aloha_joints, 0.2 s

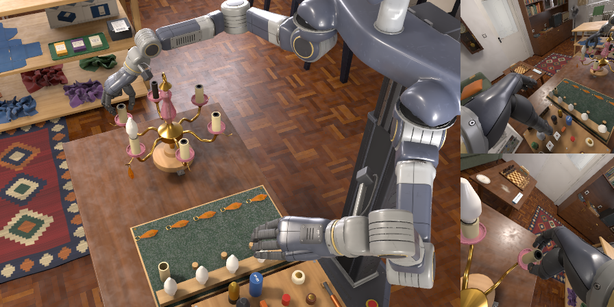R joints 67 81 -87 66 75 -52 10, 595 -478 201, 0 1 -100, 99 -16 0, 37, tips 15 21 124, 24 73 125, 7 73 125, -10 40 61, -22 40 55. L joints 50 71 -19 79 84 -111 -6, 486 309 432, -7 -41 -91, -85 50 -16, 96, tips 15 12 123, 21 -106 124, 4 -106 125, -13 -107 122, -28 -104 102. Torso joints 648. Base. Camera 830 738 1217, -32 -62 -72, -89 45 0
[0.877, 1.230, -0.332, 1.384, 1.469, -1.940, -0.112, 1.00, 0.015, 0.012, 0.123, 0.021, -0.106, 0.124, 0.004, -0.106, 0.125, -0.013, -0.107, 0.122, -0.028, -0.104, 0.102, 1.169, 1.409, -1.517, 1.153, 1.303, -0.916, 0.173, 0.39, 0.015, 0.021, 0.124, 0.024, 0.073, 0.125, 0.007, 0.073, 0.125, -0.010, 0.040, 0.061, -0.022, 0.040, 0.055, 0.648, 0.000, 0.000, 0.000]

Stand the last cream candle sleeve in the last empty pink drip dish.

[0.877, 1.230, -0.332, 1.384, 1.470, -1.941, -0.112, 1.00, 0.015, 0.012, 0.123, 0.021, -0.106, 0.124, 0.004, -0.106, 0.125, -0.013, -0.107, 0.122, -0.028, -0.104, 0.102, 1.169, 1.420, -1.507, 1.157, 1.309, -0.930, 0.174, 0.39, 0.015, 0.020, 0.124, 0.024, 0.073, 0.125, 0.007, 0.073, 0.125, -0.010, 0.040, 0.063, -0.022, 0.040, 0.058, 0.648, 0.000, 0.000, 0.000]
